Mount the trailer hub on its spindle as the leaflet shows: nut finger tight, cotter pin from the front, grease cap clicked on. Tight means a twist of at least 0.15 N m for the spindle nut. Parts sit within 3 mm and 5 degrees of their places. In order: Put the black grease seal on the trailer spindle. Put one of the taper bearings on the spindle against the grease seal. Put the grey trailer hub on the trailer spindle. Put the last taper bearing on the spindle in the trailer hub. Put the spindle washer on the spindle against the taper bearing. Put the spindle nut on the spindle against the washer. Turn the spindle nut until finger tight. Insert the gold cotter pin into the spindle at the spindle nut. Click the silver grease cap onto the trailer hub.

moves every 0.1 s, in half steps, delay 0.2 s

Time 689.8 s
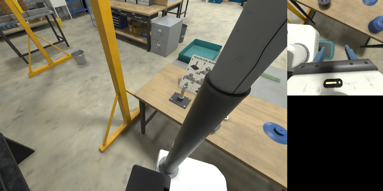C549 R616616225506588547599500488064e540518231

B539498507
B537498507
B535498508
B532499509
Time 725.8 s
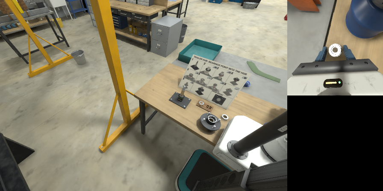C549 R780694362548586482464500407046e723560346

R500498500500500500490
R500498500500500500490
R498490501500498500490
R498474501500494500500
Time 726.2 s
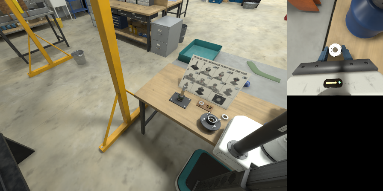C549 R780694362548586482464500407044e723560346

R484450506500490500500
R468426512500484500500
R449416519500478500500
R438416522500472500500
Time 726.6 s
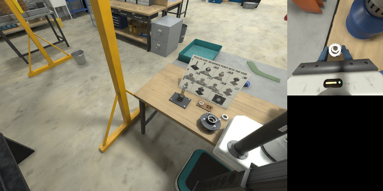C549 R777684364549586485471500404044e717552342

R430422526500468500500
R423426528500470500500
R419430529500472500500
R419432529500474500500
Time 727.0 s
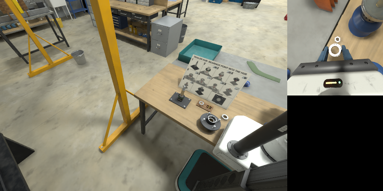C549 R765670368552586495490500401044e706541337

R419432529499474502500
R419432529499474502500
R417434530500474500500
R415436530500474500500
